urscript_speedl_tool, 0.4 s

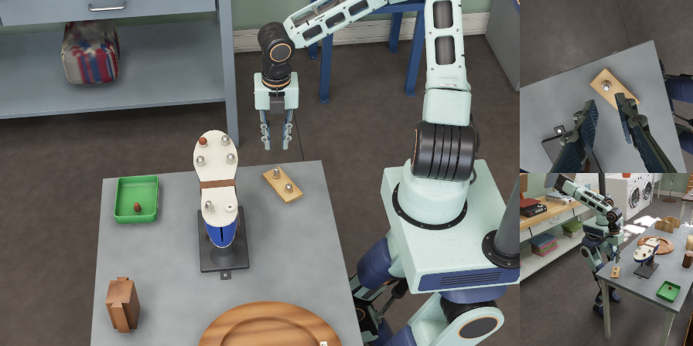R 20 1128 1157, 0 100 0, 100 0 2, 28. Base. Camera 1267, -1 73 68, 100 2 0

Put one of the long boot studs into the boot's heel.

speedl(in_tool([0.001, 0.003, 0.107, 0.00, -0.01, 0.05]), a=5)
rq_move(203)
set_base([0.000, 0.000, 0.000])
